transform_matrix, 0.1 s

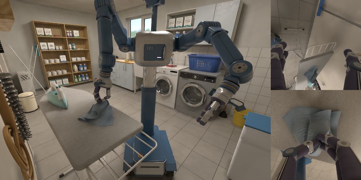R 499 -336 990, 1 -21 -98, -25 -95 20, 0, tips 0 -1 141, 12 10 147, -12 12 147. L 729 128 1012, 20 -57 -79, 75 -43 50, 126, tips 0 75 145, 12 -74 147, -12 -74 147. Camera 1152 -136 1296, -94 -1 -34, -1 100 0
right matrix: 0.968 -0.252 0.013 0.499 -0.244 -0.948 -0.205 -0.336 0.064 0.195 -0.979 0.990; gripper: 0.000; thumb: 0.000 -0.001 0.141; index: 0.012 0.010 0.147; middle: -0.012 0.012 0.147
left matrix: 0.630 0.749 0.204 0.729 0.697 -0.430 -0.574 0.128 -0.342 0.504 -0.793 1.012; gripper: 0.126; thumb: 0.000 0.075 0.145; index: 0.012 -0.074 0.147; middle: -0.012 -0.074 0.147

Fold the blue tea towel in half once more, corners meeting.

right matrix: 0.977 -0.211 0.015 0.507 -0.203 -0.955 -0.215 -0.335 0.060 0.207 -0.976 0.982; thumb: 0.000 0.000 0.141; middle: -0.012 0.010 0.147
left matrix: 0.630 0.749 0.204 0.730 0.697 -0.430 -0.575 0.128 -0.343 0.504 -0.793 1.012
